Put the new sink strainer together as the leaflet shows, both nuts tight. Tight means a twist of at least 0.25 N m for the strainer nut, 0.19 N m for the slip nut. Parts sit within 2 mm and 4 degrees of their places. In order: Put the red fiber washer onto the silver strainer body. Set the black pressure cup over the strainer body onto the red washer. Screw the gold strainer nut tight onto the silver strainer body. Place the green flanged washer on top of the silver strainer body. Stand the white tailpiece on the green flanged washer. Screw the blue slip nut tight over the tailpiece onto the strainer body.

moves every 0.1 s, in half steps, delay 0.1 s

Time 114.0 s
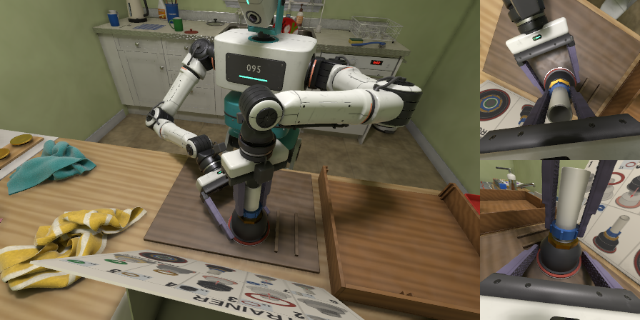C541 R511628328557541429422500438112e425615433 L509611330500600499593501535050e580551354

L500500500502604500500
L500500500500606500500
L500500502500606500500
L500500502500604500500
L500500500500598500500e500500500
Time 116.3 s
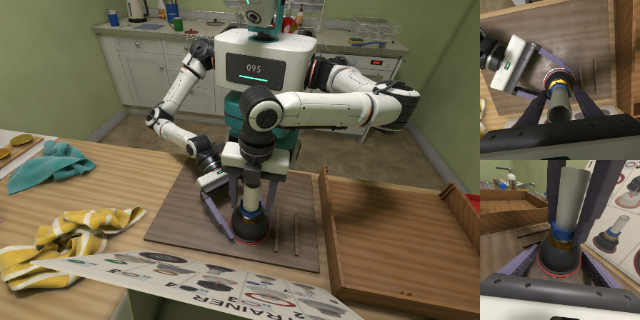C541 R511628328557541429422500438112e425614433 L509611330500600500599500490070e580552354

L500500500500398500500
L500500500500398500500
L500500500500398500500
L500502500500398500500
L500500500500398500500e500490502
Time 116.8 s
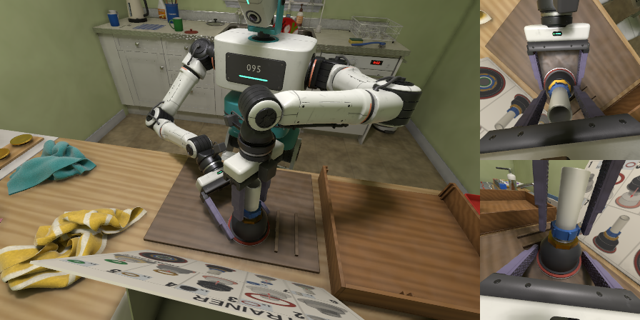C541 R511628328557541429422500438112e425614433 L509611330500600500564500577070e580551354

L500500500500398500500
L500500498500398500500
L500502498500398500500
L500500500500422500500
L500500500500464500500
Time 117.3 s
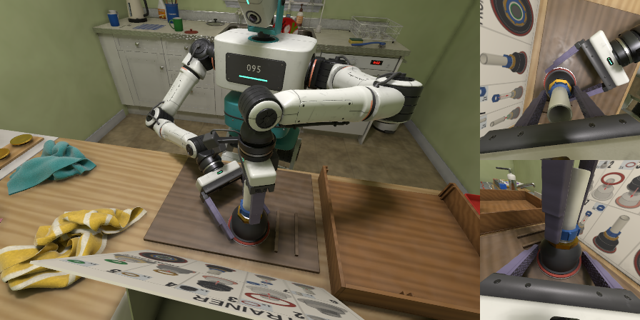C541 R511628328557541429422500438112e425614433 L509611330500600500471500596070e580549354

L500500500500490500500
hold
L500500500500502500475
hold
hold
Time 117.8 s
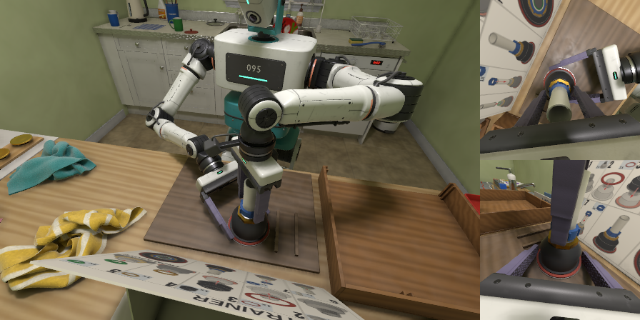C541 R511628328557541429422500438112e425614433 L509611330500600500456500590070e580549354

hold
hold
hold
L500502500500500500491
L500502500500500500490
